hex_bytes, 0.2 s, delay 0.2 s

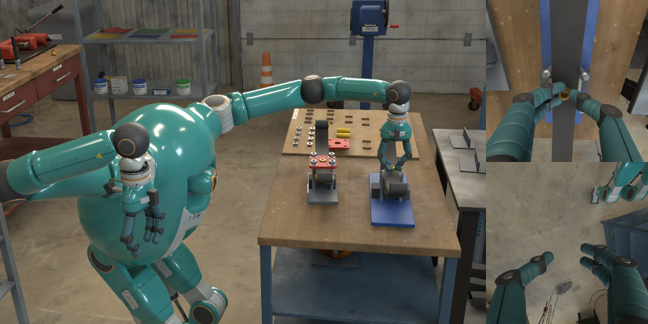R -233 653 1045, 0 100 0, 42 0 91, 40, tips 0 -29 145, 12 28 146, -12 28 146. L 437 765 1628, 0 100 0, 99 0 -17, 6, tips 0 11 145, 12 -10 146, -12 -14 147. Base. Camera 886, -1 41 91, 100 4 0

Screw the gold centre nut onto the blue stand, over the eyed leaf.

800800800800800800AD38008008008008008008008008007F97FF80481C805D40FFF8008008008007F48048007F3803800800800
